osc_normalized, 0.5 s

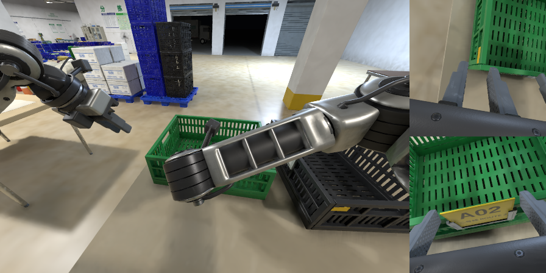R 416 57 159, 77 -1 -64, -1 -100 0, 103. L 414 291 250, 49 -18 -85, -9 -98 15, 26. Base. Head 9 36. Camera 127 14 455, 80 13 -58, 16 -99 0

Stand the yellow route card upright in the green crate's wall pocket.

[-0.113, 0.003, 0.206, 0.000, 0.000, 0.000, -0.88, 0.000, 0.000, 0.000, 0.000, 0.000, 0.000, 0.53, 0.000, 0.000, 0.000, 0.000, 0.000]
